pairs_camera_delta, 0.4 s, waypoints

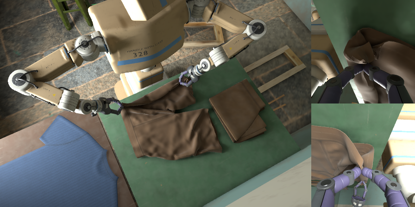R -187 9 1119, 57 -2 82, -44 -85 28, 0, tips 0 -12 145, 0 4 146. L 154 -130 1243, -47 29 83, 39 92 -10, 0, tips 0 8 147, 0 -7 148. Base. Camera 1159, 1 -33 -94

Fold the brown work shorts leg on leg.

R: position x=+1 y=+3 z=-8 rotation rx=+0.6 ry=+0.0 rz=+1.4 thumb thumb_x=+0 thumb_y=+24 thumb_z=-13 index index_x=+0 index_y=-33 index_z=-23 | L: position x=+3 y=-5 z=-17 rotation rx=-0.4 ry=+0.0 rz=+0.0 thumb thumb_x=+0 thumb_y=-28 thumb_z=-18 index index_x=+0 index_y=+41 index_z=-29 | base forward=+0 left=+0 turn_left=+0.0
